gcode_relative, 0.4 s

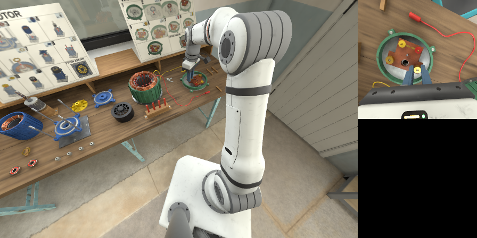R 570 276 849, 0 0 -100, -95 30 0, 18. Camera -10 170 1316, 51 16 -84, 29 -96 0

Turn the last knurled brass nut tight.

G91 G1 X0.2 Y-0.6 Z-0.1 A0.0 B-0.1 C-24.9 S33.2
